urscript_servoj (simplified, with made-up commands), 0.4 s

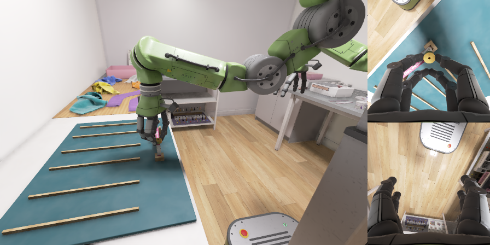R joints -26 -44 72 89 112 158 32, 332 -70 171, 0 0 -100, -28 96 0, 126, tips 18 -74 147, 18 74 147, -18 74 147, -18 -74 147. L joints 78 -19 54 69 133 131 14, 160 567 84, 0 0 -100, -76 65 0, 18, tips 18 18 146, 18 -16 146, -18 -5 146, -18 6 146. Torso joints 787. Base. Camera -318 566 370, 88 -18 -44, -19 -98 2
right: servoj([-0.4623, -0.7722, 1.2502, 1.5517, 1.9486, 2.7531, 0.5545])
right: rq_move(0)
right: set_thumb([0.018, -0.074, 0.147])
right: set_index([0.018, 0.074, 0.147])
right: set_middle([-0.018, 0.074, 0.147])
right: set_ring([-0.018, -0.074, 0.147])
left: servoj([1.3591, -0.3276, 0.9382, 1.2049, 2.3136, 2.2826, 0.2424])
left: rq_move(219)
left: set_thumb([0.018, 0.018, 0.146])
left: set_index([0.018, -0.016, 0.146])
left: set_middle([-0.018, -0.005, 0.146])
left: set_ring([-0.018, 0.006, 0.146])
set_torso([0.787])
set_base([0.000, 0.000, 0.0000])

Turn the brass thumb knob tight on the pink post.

left: servoj([1.3569, -0.3317, 0.9449, 1.2010, 2.3146, 2.2811, 0.2062])
left: rq_move(251)
left: set_thumb([0.018, -0.002, 0.137])
left: set_index([0.018, 0.011, 0.132])
left: set_middle([-0.018, 0.023, 0.129])
left: set_ring([-0.018, -0.020, 0.129])
